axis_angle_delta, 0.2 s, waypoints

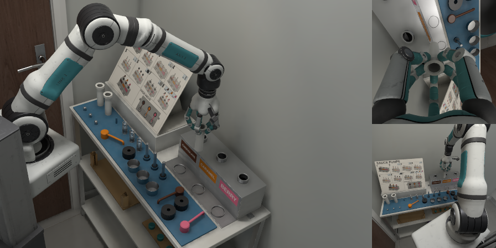R 550 -317 276, 0 0 -100, 9 100 0, 34, tips 0 -24 145, 24 -8 146, 15 20 146, -15 21 146, -23 -8 146. Base. Camera -564 -906 1330, 66 39 -64, 57 -82 9

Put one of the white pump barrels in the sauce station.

position: -0.5 -9.9 0.3; rotation: -0.63 0.47 0.62 0.6; gripper: 2.0; thumb: 0.0 1.0 -0.5; index: -1.7 0.6 -0.9; middle: -1.0 -1.4 -0.8; ring: 1.1 -1.4 -0.8; little: 1.7 0.6 -0.9
